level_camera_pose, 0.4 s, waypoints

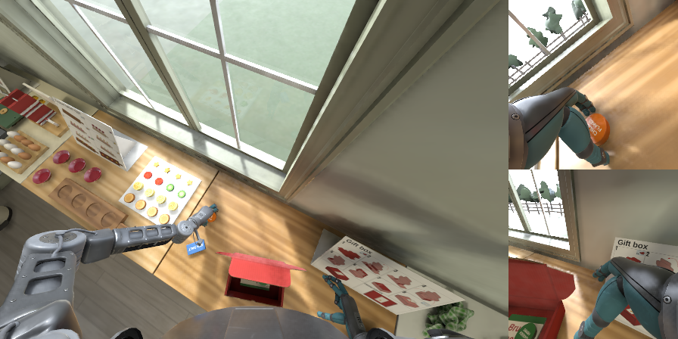R 253 743 -204, -51 84 18, 34 0 94, 96, tips 15 -12 123, 24 106 124, 6 106 125, -10 41 66. L -236 948 94, -1 100 0, -53 -1 -85, 78, tips 15 -1 125, 24 -93 125, 6 -94 125, -10 -40 66. Base. Head 0 69. Camera 963, 0 93 36, 100 0 0
R563686199449584518534500594096t500500500i500500500m500500500r500500500 L441737274499600500447499415078t500500500i500500500m500500500r500500500 B500500500 E500500

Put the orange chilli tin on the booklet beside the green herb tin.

Rr500500499 L441738274499600500447499415071t500496500i500505500m500506500
